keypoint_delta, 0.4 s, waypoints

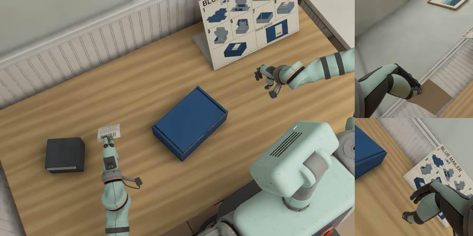R 292 1196 672, 0 100 0, -53 0 85, 32, tips 13 17 104, 18 62 105, 3 62 105. L -240 1137 430, -20 50 84, 12 87 -48, 0, tips 13 -33 104, 18 -41 105, 4 -42 105. Base. Camera 1323, -2 91 41, 100 2 0

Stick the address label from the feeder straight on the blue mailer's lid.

R498500500503500496498500503t500500500i500499500m500500500 L498501500t502488496i499507497m501503499 B498495508
